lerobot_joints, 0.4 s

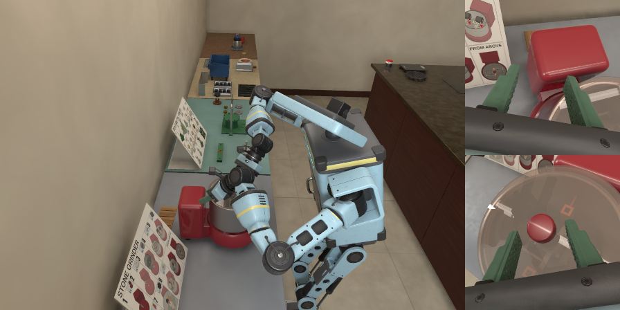R joints 125 26 -105 126 -123 53 76, 435 30 269, 52 49 -70, 66 -75 -3, 54. L joints 81 37 -52 115 -131 84 40, 553 130 284, 66 -28 -70, -39 -92 0, 54. Torso joints 486. Base. Camera 447 1197 1197, 0 -83 -56, -100 -2 2
{"right_j1.pos": 125.3, "right_j2.pos": 26.2, "right_j3.pos": -104.9, "right_j4.pos": 125.6, "right_j5.pos": -123.4, "right_j6.pos": 52.8, "right_j7.pos": 75.6, "right_grip.pos": 49, "left_j1.pos": 80.6, "left_j2.pos": 37.0, "left_j3.pos": -51.8, "left_j4.pos": 115.5, "left_j5.pos": -130.9, "left_j6.pos": 84.2, "left_j7.pos": 40.1, "left_grip.pos": 49, "t1.pos": 485.6, "forward.pos": 0.0, "left.pos": 0.0, "turn_left.pos": 0.0}

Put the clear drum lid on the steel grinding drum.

{"right_j1.pos": 134.3, "right_j2.pos": 32.8, "right_j3.pos": -101.0, "right_j4.pos": 132.3, "right_j5.pos": -111.5, "right_j6.pos": 54.3, "right_j7.pos": 72.5, "right_grip.pos": 49, "left_j1.pos": 80.6, "left_j2.pos": 36.9, "left_j3.pos": -51.8, "left_j4.pos": 115.4, "left_j5.pos": -130.9, "left_j6.pos": 84.2, "left_j7.pos": 40.1, "left_grip.pos": 49, "t1.pos": 485.7, "forward.pos": -0.2, "left.pos": 0.1, "turn_left.pos": 0.0}
